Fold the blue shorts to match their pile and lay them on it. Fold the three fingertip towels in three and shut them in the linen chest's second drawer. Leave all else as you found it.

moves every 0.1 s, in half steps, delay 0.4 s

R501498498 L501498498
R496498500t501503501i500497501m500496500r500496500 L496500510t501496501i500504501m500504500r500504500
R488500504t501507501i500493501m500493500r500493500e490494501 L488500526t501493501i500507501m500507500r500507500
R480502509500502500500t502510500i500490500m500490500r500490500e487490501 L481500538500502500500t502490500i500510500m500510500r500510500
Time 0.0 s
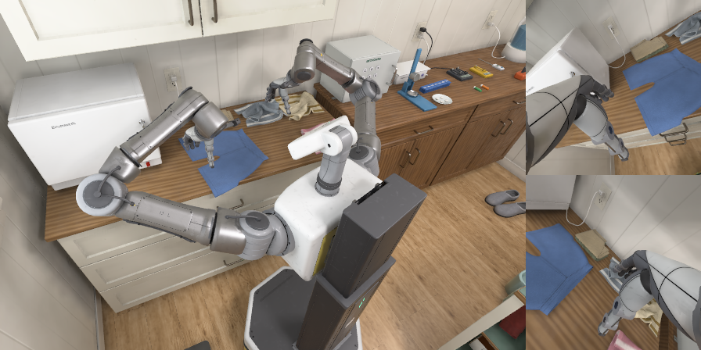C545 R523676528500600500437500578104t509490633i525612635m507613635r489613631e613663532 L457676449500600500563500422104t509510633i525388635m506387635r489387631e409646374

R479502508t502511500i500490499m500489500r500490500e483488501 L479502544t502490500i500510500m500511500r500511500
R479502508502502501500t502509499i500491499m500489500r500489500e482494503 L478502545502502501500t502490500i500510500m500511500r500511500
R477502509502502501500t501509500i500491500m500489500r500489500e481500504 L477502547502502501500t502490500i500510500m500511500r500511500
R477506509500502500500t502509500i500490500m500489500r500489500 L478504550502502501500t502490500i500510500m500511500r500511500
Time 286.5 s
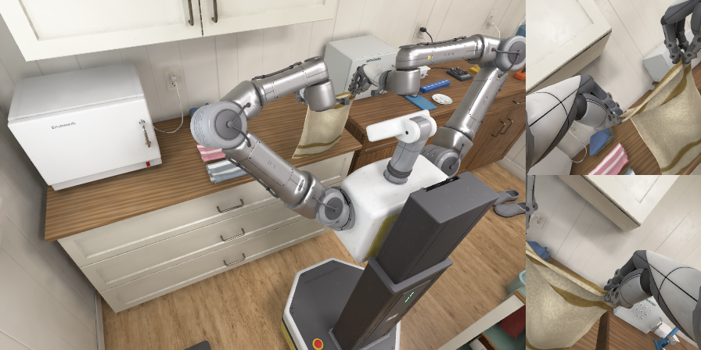C545 R592645511479587546464450579000t517539635i526555636m507555636r489551631e695600488 L545645489495588547510547412000t517456635i527442637m507443637r489448632e481603390

Rt502519494 Lt502483494
Rt502519493 Lt502483494
Rt502519493 Lt502483494
Rt502519493 Lt502483494
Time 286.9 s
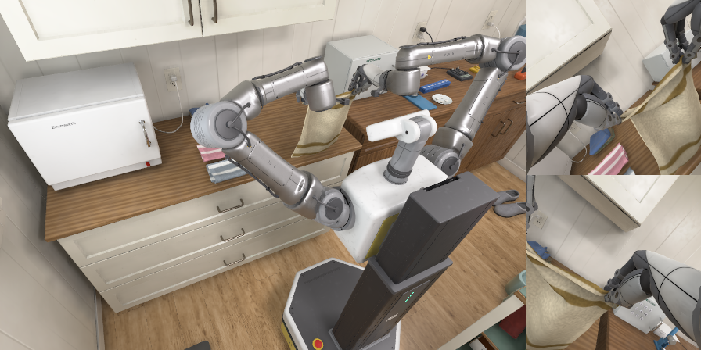C545 R592645511479587546464450579000t517540636i526555636m507555636r489551631e695600488 L545645489495588547510547412000t517456635i527442637m507443637r489448632e481603390

Rt502519494 Lt502483494
Rt502519494 Lt502483494
Rt502519494 Lt502483494
R504502490497500498500t502519494 L504508490497498501500t502483494e506494499
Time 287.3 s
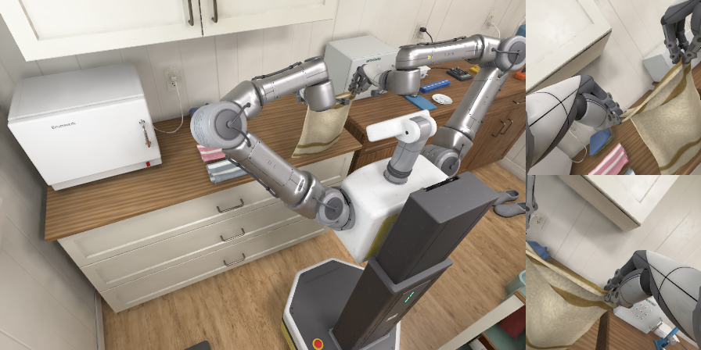C545 R592645511479587546464450579000t517540635i526555636m507555636r489551631e695600488 L545645489495588547510547412000t517456635i527442637m507443637r489448632e481603390

R506506483492500497500t502519494 L506520483496498500500t502483494e507492500
R507512478490500496500t502519494 L508528479493498500500t502483494e505494503
R507516478489500495500t502519493 L508530479491498499500t502483494
R505518484487500494500t502519493 L506534483489496498500t502483494
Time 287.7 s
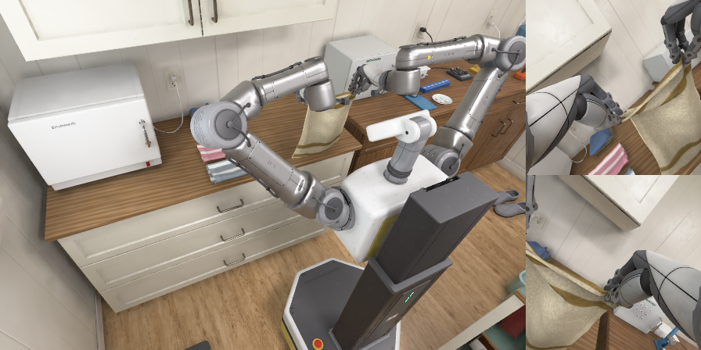C545 R592645511479587546464450579000t517540636i526555636m507555636r489551631e695600488 L545645489495588547510547412000t517456635i527442637m507443637r489448632e481603390

R504520490487500494500t502519493 L505536489489496498500t502483494
R502528497487498494500t502519494 L502540497488498500500t502483494
R499534502487498494500t502519494 L499546502487498499500t502483494
R497538505487500494500t502519494 L498548506485498498500t502483494e504496531
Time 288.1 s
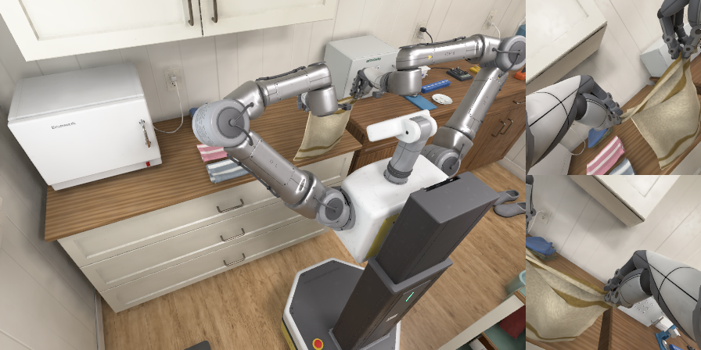C545 R593648506482590540463457582000t517540636i526555636m507555636r489551631e695600488 L546651485495591542512542410000t517456635i527442637m507443637r489448632e482602390

R496540510487500494500t502519494 L496546510485498498500t502483494e506498532
R496536514489500495500t502519494 L494540513489498498500t502483494
R493530519493500496500t502520493 L491532518493498500500t502483494
R486526529497500498500t502520493 L488528526494500498500t502483494
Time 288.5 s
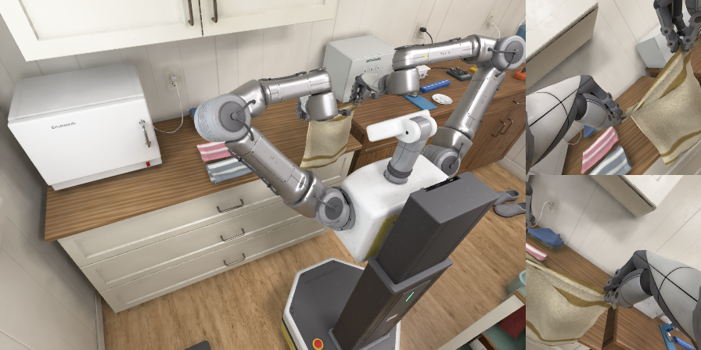C545 R593655505486594530460467586000t517539636i526554636m507555636r489551631e694601490 L547661484495594534515534407000t517456635i527442637m507443637r489448632e483602395

R481524538496500500500t502519493e482506521 L483526534496500500500t502483494
R477522547496500500500t502519494e480508520 L478522543497500501500t502483494
R477522552498500499500t502519494 L477520547496500500500t502483494
R478522553498500499500t502520493 L477522547t502483494
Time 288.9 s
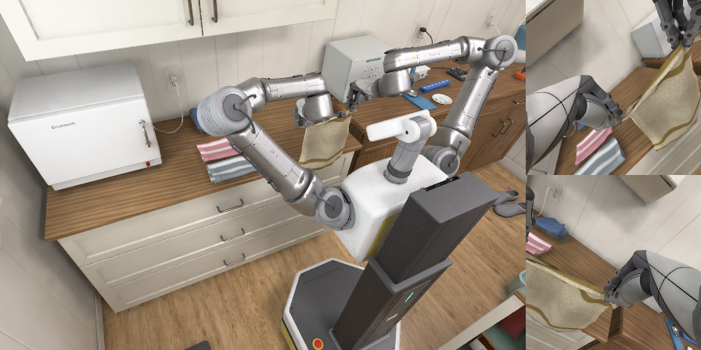C545 R592663509490597523459475588000t517539636i526554636m507555636r489551631e691603495 L545670487496597525516525405000t517456635i527442636m507443637r489448632e483602402

R479522548497500498500t502520493 L478522545498500499500t502483494e497512534
R480524546t502520493 L479522544498500499500t502483494e498510532
R480524546498500499500t502520493 L480522542497500501500t502483494e497514534
R480524546497500501500t502520493 L480522542497500501500t502483494e497518534
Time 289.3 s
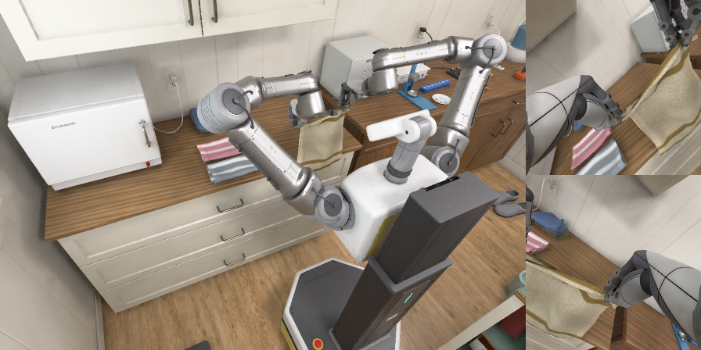C545 R587669519491598520459478589000t517539636i526554636m507555636r489551631e686605500 L541676496496598521516521404000t517456635i527442636m507443637r489448632e482605409

R480524546497500501500t502520493 L479522544498500499500t502483494e497518534
R481524545498500499500t502520493 L479522544498500499500t502483494e497518534
R478522545498500499500t502520493 L479522544497500501500t502483494e499518535
R478522545498500499500t502520493 L479520544497500501500t502483494e499518535
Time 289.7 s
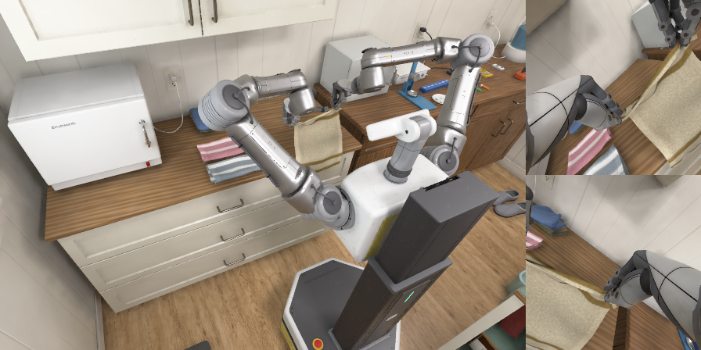C545 R582675531493598516459482589000t517539636i526554636m507555636r489551631e680609507 L536682507497598518516518403000t517456635i527442636m507443637r489448632e481608418

R480520546497500501500t502520493 L480518542498500499500t502483494e498520532
R481520545t502520493 L480518542498500499500t502483494e500518531
R481518545500500500500t502520493 L479518541t502483494
R481516545t502520493 L480516539t502483494
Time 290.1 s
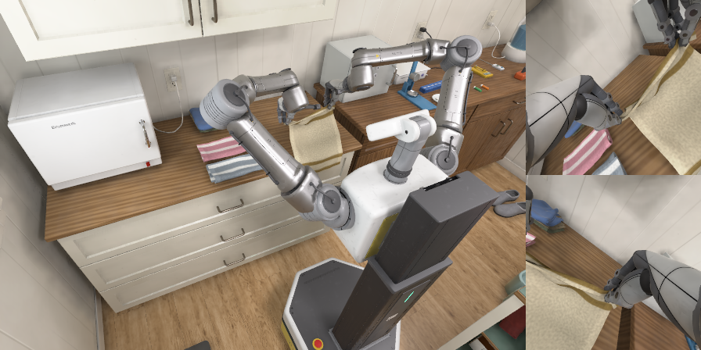C545 R577681541494599514459485590000t517539636i526554636m507555636r489551631e674612512 L531687518497599515517515403000t517456635i527442636m507443637r489448632e481612425

R479516544t502520493 L480516539t502483494
R480516542t502520493 L481514540t502483494
R483514541t502520493 L482512539t502483494
R483514541t502520493 L482512536t502483494
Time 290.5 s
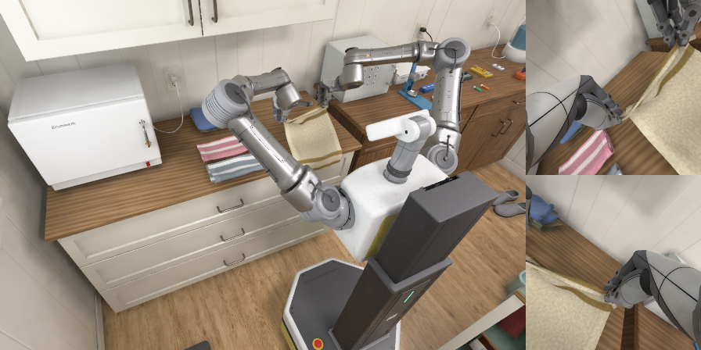C545 R573686550495599512459487590000t517539636i526554636m507555636r489551631e671615515 L527691526498599513517514402000t517456635i527443636m507443637r489448632e481615430

R482512539t502520493e474516514 L485512535t502483494
R482510539t502520493e474514512 L483512534t502483494
R484510537t502520493 L483510534t502483494
R484510533t502520493 L484510533t502483494
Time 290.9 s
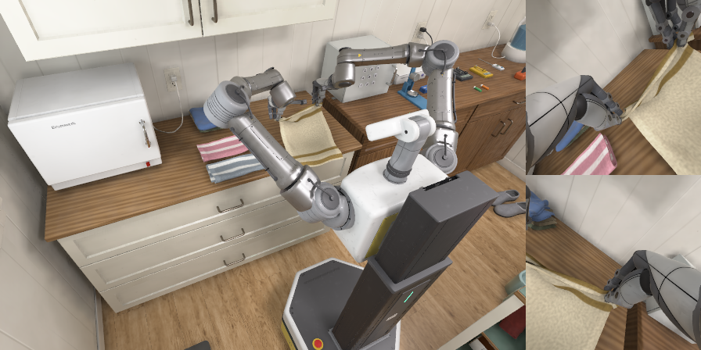C545 R568690561495599512459487590000t517539636i526554636m507555636r489551631e664621520 L523695536498599513517514402000t517456635i527442636m507443637r489448632e481620437

R486510534t502520493 L485508531t502483494
R487508532t502520493 L486508526t502483494
R487508527t502520493 L488506526t502483494e507514523
R491504518t502520493 L492504516t502483494
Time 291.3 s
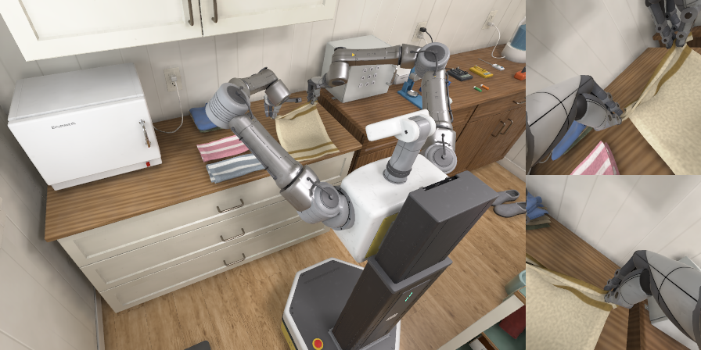C545 R564693569495599512459487590000t517539636i526554636m507555636r489551631e661623522 L519698543498599513517514402000t517456635i527443636m507443637r489448632e481623441

Rt502520493 L497500505t502483494
Rt502520493 Lt502483494
Rt502520493 Lt502483494
Rt502520493 Lt502483494
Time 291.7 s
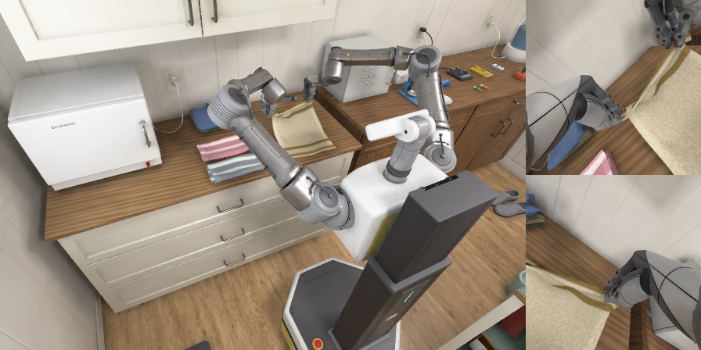C545 R561696576495599512459487590000t517539636i526554636m507555636r489551631e656627525 L516701551498599514517514402000t517456635i527443636m507443637r489448632e482627446

Rt502520493 Lt502483494
R503500499t502520493 L500500500t502483494
R504510500t502520493 L500506507t502483494
R508520503502502501500t502520493 L500514514502500501500t502483494
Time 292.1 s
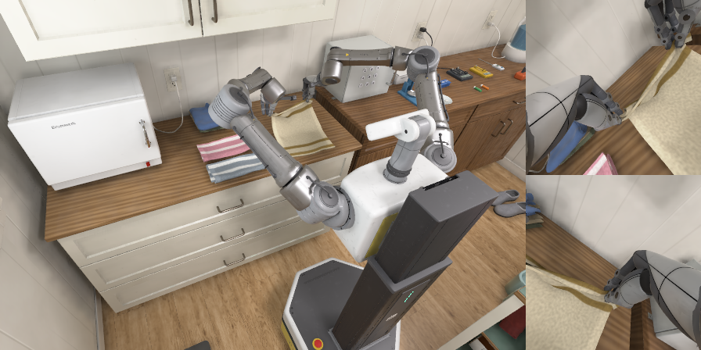C545 R561696577494599513459486590000t517539636i526554636m507555636r489551631e656627525 L516701551498599514517514402000t517456635i527443636m507443637r489448632e482627446

R508526503503504502500t502520493 L500520519t502483494
R508528503503504502500t502520493 L498520518503500499500t502483494
R507528500502504501500t502520493 L501520513504500500500t502483494
R508528495504506500500t502520493 L503522507506500502500t502483494
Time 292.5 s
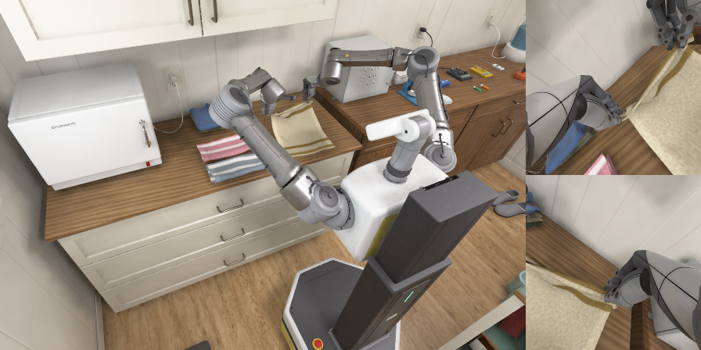C545 R561698577494599513460486590000t517539636i526554636m507555636r489551631e656628525 L516702553498599514516515402000t517456635i527443636m507443637r489448632e483628448

R509528489508504503500t502520493 L504522500508500503500t502483494
R511526483510500504500t502520493 L506522494511500502500t502483494
R516524475512500503500t502520493 L509520489512500503500t502483494
R519522467514502504500t502519493 L512518484515500502500t502483494e507498504
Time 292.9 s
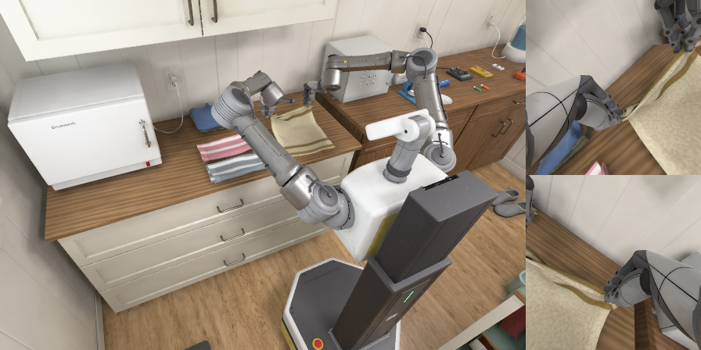C545 R563704578494599515462484591000t517539636i526554636m507555636r489551631e656629526 L516707557498599516516517403000t517456635i527443636m507443637r489448632e484630450

R518518464513500506500t502519493e501498498 L513516480514500504500t502483494
R516516463513500506500t502519494 L511512479511500502500t502483494
R515516462512500503500t502520494 L511510476509498501500t502483494
R515514462512500503500t502520494 L510510473511498502500t502483494i496511496
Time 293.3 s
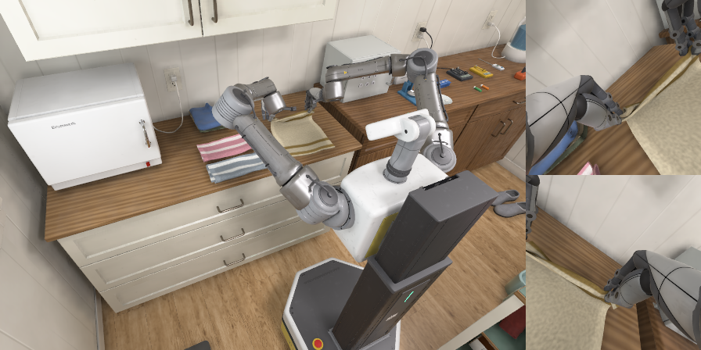C545 R565710574491597523464475590000t517539636i526554636m507555636r489551631e657629526 L517712556496597524516525404000t517456635i527442636m507443637r489448632e484631451

R514514464512500503500t502519494 L510510473510500504500t502483494
R513514465510500504500t502519493 L511510476508500503500t502483494
R512516467508500503500t502519493 L511510476506500502500t502483494
R512518470506500502500t502519493 L508512477506500502500t502483494
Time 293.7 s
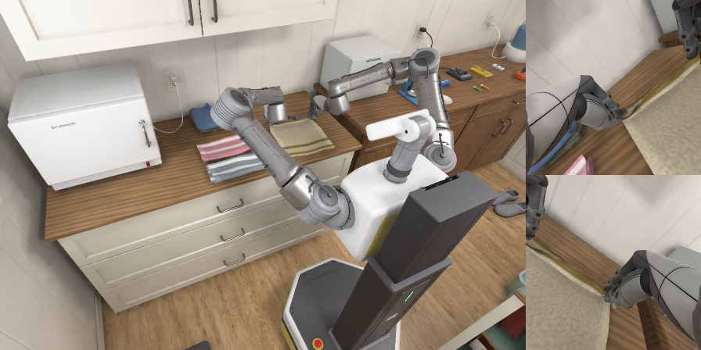C545 R569714567487594533465465587000t517539636i526554636m507555636r489551631e658629526 L519715552495594533516533407000t517456635i527442637m507443637r489448632e483631450

R511518471506500502500t502519494 L507510478506500502500t502483494
R510516473506500502500t502519494 L508510479504500500500t502483494e494512501
R509516475t502519494 L508510479504500500500t502483494e496512502
R508514479503500502500t502519494 L506508483504500500500t502483494e494512501
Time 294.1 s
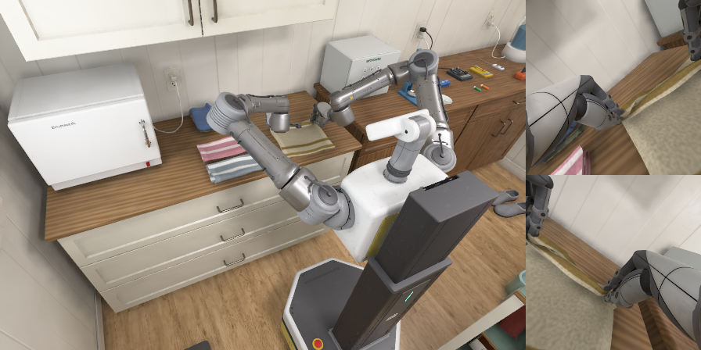C545 R571717560484591540466458584000t517539635i526554636m507555636r489551631e658631527 L521717547493592539515539409000t517456635i525442637m507445636r489448632e479635448

R505508489t502519494 L505504489t502483494e497508501
R502502494t502519493 L500500496502500501500t502483494e501504503
Rt502519493 Lt502483494
R501498498t502519493 Lt502483494
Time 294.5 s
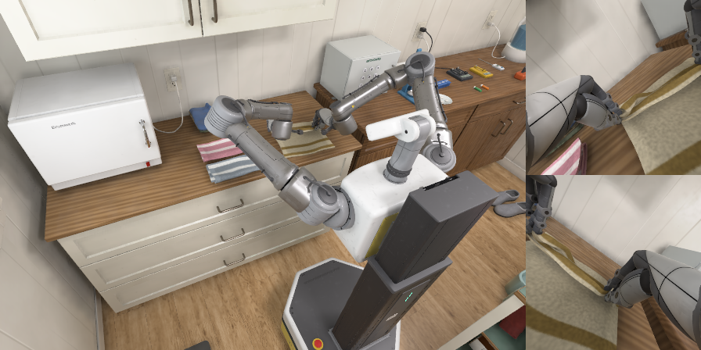C545 R573721555483589543467454582000t517539636i526554636m507555637r489551631e657633528 L523720543493590542515543411000t517456635i525442637m507445636r489448632e478637448

Rt502519494 Lt502483494
Rt502519494 Lt502483494
Rt502519494 Lt502483494
R503496499t502519494 Lt502483494
Rt502519494 Lt502483494
R501498498t502519494 Lt502483494
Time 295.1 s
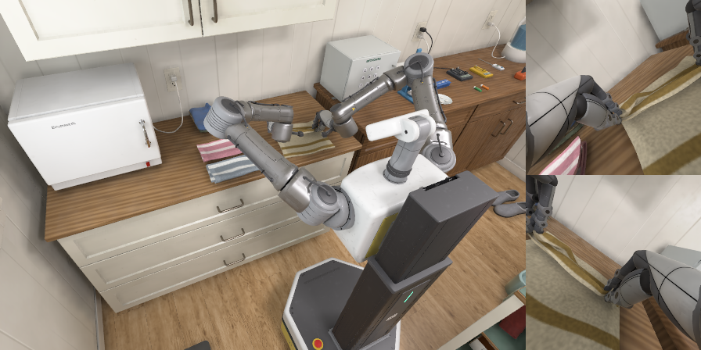C545 R573722554483588543467453582000t517539636i526554636m507555636r489551631e656635529 L523720542493590543515544411000t517456635i525442637m507445636r489448632e477638448

Rt502519493 Lt502483494
Rt502519493 Lt502483494
Rt502519493 L502498494t502483494
Rt502519494 L503498488t502483494
Rt502519494 L505500484503500499500t502483494
Rt502519494 L505502482t502483494
Rt502519494 L504502479502500501500t502483494
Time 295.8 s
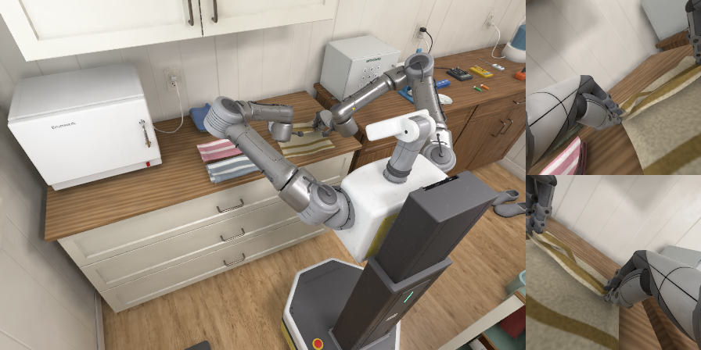C545 R573722554483588543467453582000t517539635i526554636m507555636r489551631e656635528 L523720542493590543515544411000t517456635i525442637m507445636r489448632e477638447

Rt502519494 L506500480503500502500t502483494
Rt502519494 L506500480t502483494
Rt502519493 L504502483502500501500t502483494
Rt502519493 L503500488t502483494
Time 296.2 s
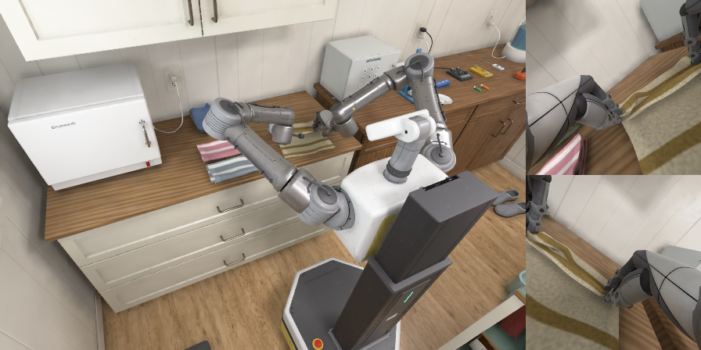C545 R573722554483588543467453582000t517539636i526554636m507555636r489551631e656635528 L524720539493589544515545412000t517456635i525442637m507445636r489448632e476639446

Rt502519493 Lt502483494
Rt502519494 Lt502483494
Rt502519494 Lt502483494
Rt502519494 Lt502483494
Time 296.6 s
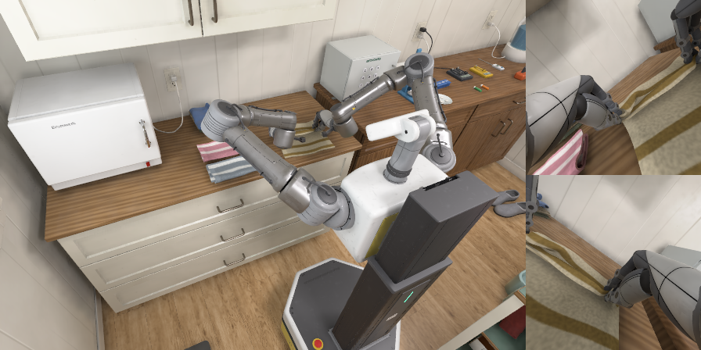C545 R573722554483588543467453582000t517539635i526554636m507555637r489551631e656635528 L525721535492588546515547413000t517456635i525442637m507445636r489448632e475639445

Rt502516494i497492496m500496497r500503500 Lt501486495i498509497m499504498r500498500
Rt500504497i499504500m500507499r500508500 Lt499500498i499498499m500493499r500488501
Rt498489499i501517501m500515500r500519501 Lt497515499i500485499m500480501r500475502
Rt497484499i501520500m499517499r500521500 Lt497521500i500481499m500484500r500482500
Rt497483500i499519499m500514499r500515500 Lt497520500i500483499m500486499
Rt499491500i498510499m500510500r500510499 Lt498510500m500493499r500494498
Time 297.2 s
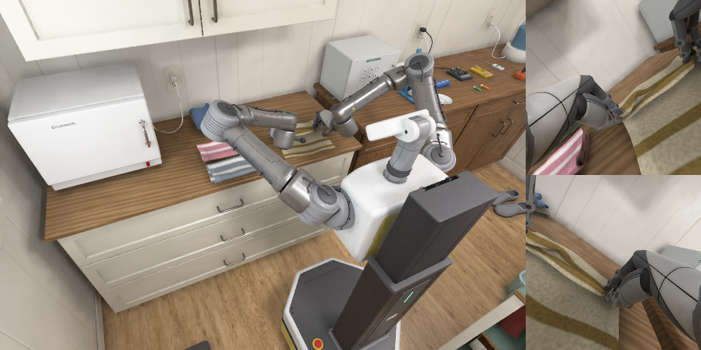C545 R573722554483588543467453582000t517540635i526555636m507555636r489551631e656635528 L525721535492589546515547413000t517456635i525442637m507445636r489448632e475639445

Rt500497500m500505500 Li500498500
hold
Ri500499500 Lt500499500
hold
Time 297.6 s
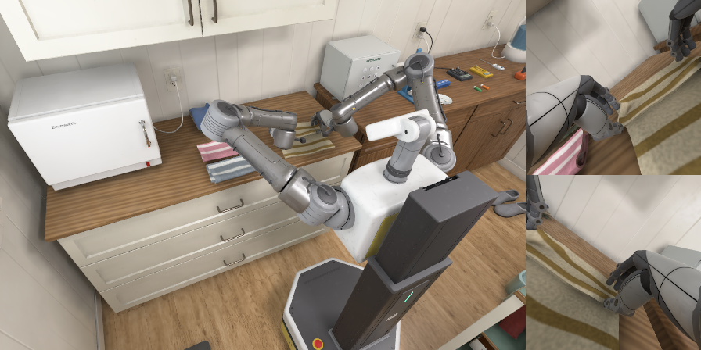C545 R573722554483588543467453582031t515526634i526574636m506573635r489573631e656635528 L525721535492589546515547413032t515474635i525425636m507427636r489427632e475639445

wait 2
R501496498 L499496497
R502494497 L500494496
R502492497 L503492495
R502488497 L502490497
R502484497 L502484497
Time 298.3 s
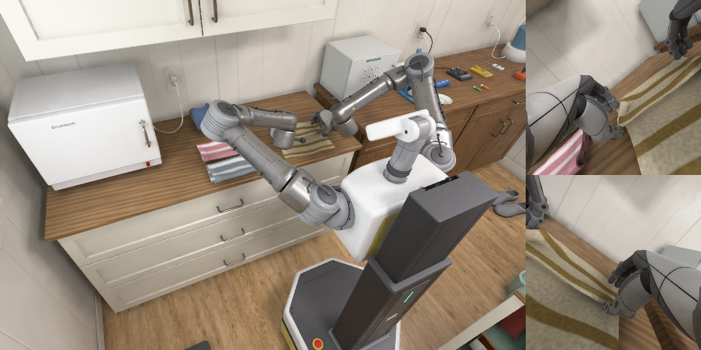C545 R573722554483588543467453582038t514523634i525577635m506578635r489578631e657634528 L525721535492589546515547413037t514476634i525423636m507422635r489422631e475639445

R500480496 L502480497
R503472492498500499500 L503472495498498499500
R505464489492500497500 L506464494494496498500
R507462485489498495500e522464481 L511460490489494498500
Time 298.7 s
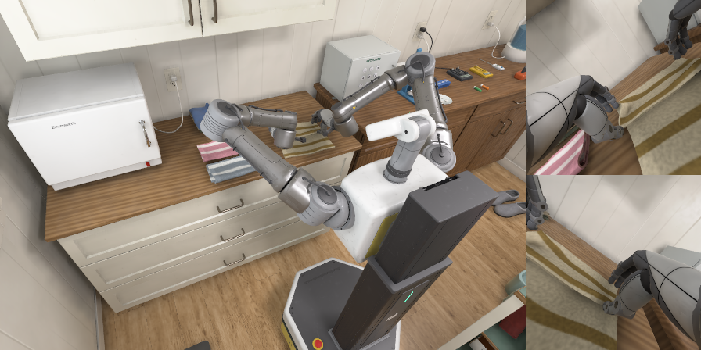C545 R574720554483588543467453582038t514523634i525577635m506578635r489578631e657634528 L525720535492589546515547413037t514476634i525423636m507422635r489422631e475638445

R509464482487498494500 L514464485485492498500
R513474473484498495500 L518472479483492496500
R515482465483498494500 L525482471482494495500e523466501
R519490460481500493500 L530490464480494494500e522470502
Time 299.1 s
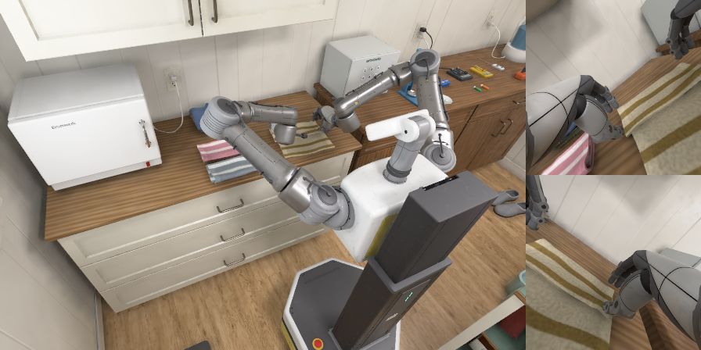C545 R574714552484590540466457584038t514523634i525577635m506578635r489578631e661627524 L526713534492590543517544412037t514476634i525423636m507422635r489422631e477632442

R520492454481500493500 L531494458480494494500e518476502
R520496454482500491500 L530498457482496495500
R519502455484500492500 L529502459483496496500
R516510460487500494500 L525510464486498496500
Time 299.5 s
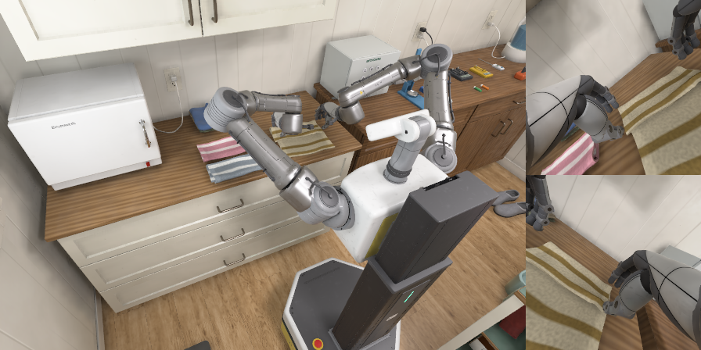C545 R577710547487594530463467587038t514523634i525577635m506578635r489578631e665623522 L530708529492594532522533408037t514476634i525423636m507422635r489422631e480625442

R515518465487500494500 L523520467486498496500
R514522466489500495500 L518528471488498497500
R514522471490500496500 L514528474489500498500
R508516479492500497500 L510520480492500497500
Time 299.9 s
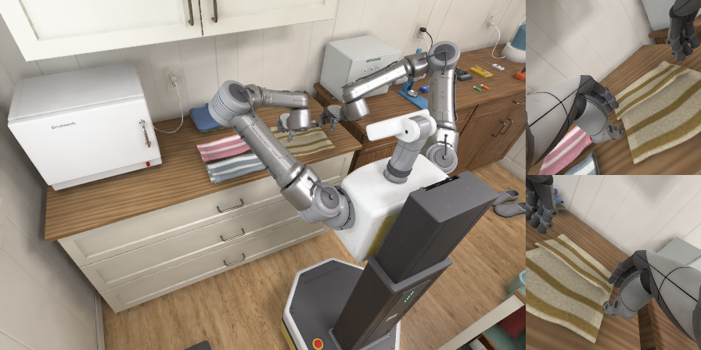C545 R582710535493598517462482591038t514523634i525577635m506578635r489578631e668620519 L537708519495598518527518406037t514476634i525423636m507422635r489422631e484621442

L506508490
R500500496
R501500498
L498498499
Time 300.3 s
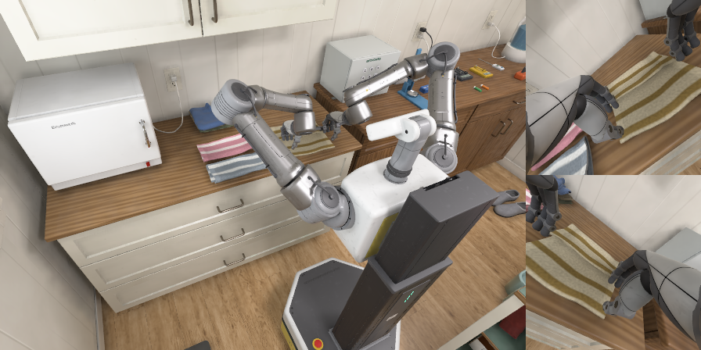C545 R585714529496600509462490592038t514523634i525577635m506578635r489578631e668621520 L541714512497600509528509405037t514476634i525423636m507422635r489422631e485622445

R501502498 L498504499
R499510497 L499512497
R499518497e484506506 L501516498
R499520497 L501520498
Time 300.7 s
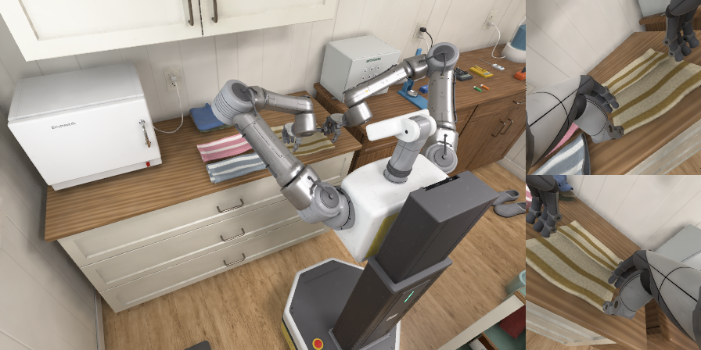C545 R585715528497600508462492592038t514523634i525577635m506578635r489578631e668621520 L541715512498600508528509404037t514476634i525423636m507422635r489422631e485623445

R500520496 L502522497
R500524496500502500500 L502524497e505512515
R500524496 L500524496
R500522496 L499522497
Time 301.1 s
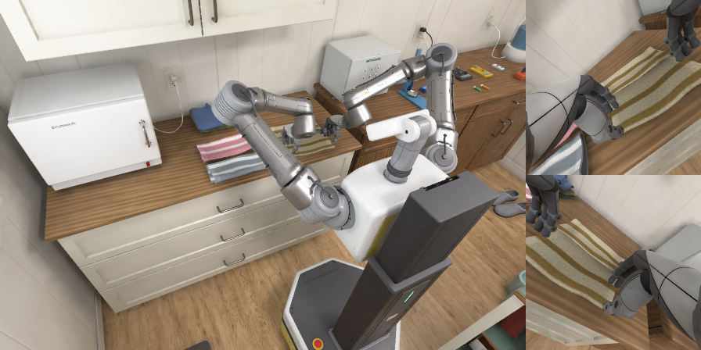C545 R585718528497600508462492592038t514523634i525577635m506578635r489578631e667622521 L541717512498600508528509404037t514476634i525423636m507422635r489422631e485624446

R499520497 L499520497
R499520497 L501518498
R500514496500502500500 L502514497
Rt500501500
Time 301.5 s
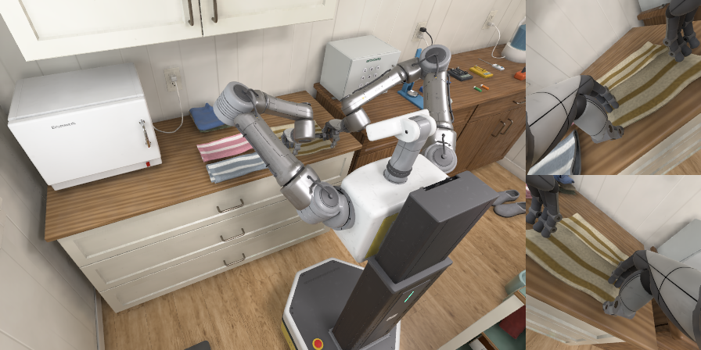C545 R585723527497600508463492592038t514523634i525577635m506578635r489578631e664625523 L541723512498600508528509405037t514476634i525423636m507422635r489422631e485627449

R500506500 Lt500501500
Rt500499501 Lt500502500
Rt500499501 Lt500503500
Rt500501500i500497500m500497500r500497500 L500506500t500498501i500504500m500504500r500503500
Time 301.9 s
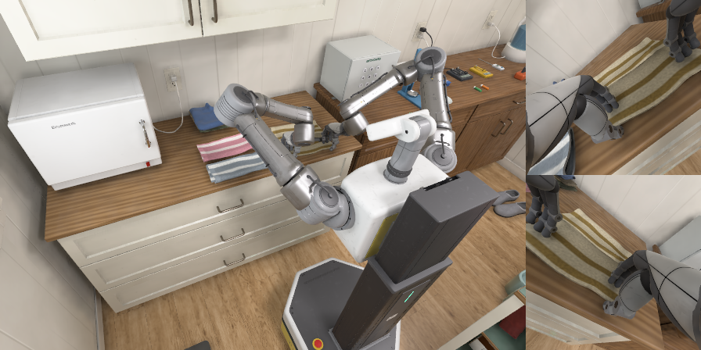C545 R585726527497600507463492593036t514525634i525577635m506578635r489578631e662627525 L541726511498600508528509404036t514475634i525423636m507422636r489422631e485629451

Rt501504500i500495500m500496500r500496500 Li500506500m500505500r500505500
Rm500496500r500496500 Lt500497501m500506500
Ri500495500m500496500r500496500 Lt501495500i500506500m500506500r500505500
Rt501504500i500495500m500496500r500496500 Lt501494500i500506500m500506500r500505500
